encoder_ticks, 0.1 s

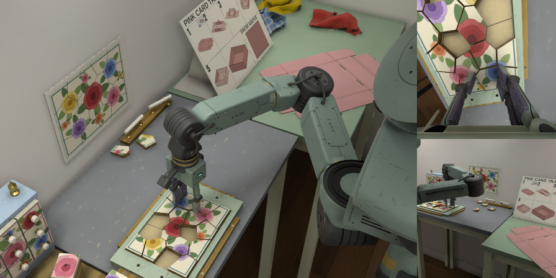R joints 62 99 -78 125 -75 95 -13, 607 10 42, 0 0 -100, 98 -22 0, 44. Torso joints 568. Base. Camera 176 680 976, 36 -65 -67, -88 -48 -1
2755,3173,1164,3469,1190,3128,1898,44,568,0,0,2048

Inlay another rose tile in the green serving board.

2755,3173,1164,3469,1190,3128,1898,59,568,0,0,2048
